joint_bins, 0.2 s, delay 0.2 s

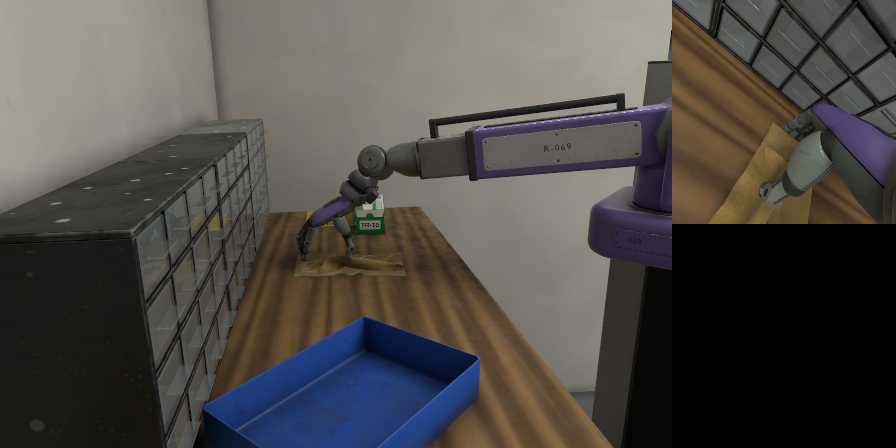R joints 71 82 78 19 -48 -32, 319 -598 40, 1 -2 -100, 68 -74 2, 81, tips 15 -1 122, 21 95 121, 4 96 123, -12 96 119, -28 95 102. Torso joints 673. Camera 1093 163 423, -70 -66 -28, -68 73 -3

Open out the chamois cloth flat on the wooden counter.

121 129 127 97 132 177 151 128 132 128 128 123 128 128 122 128 128 122 128 128 125 129 128
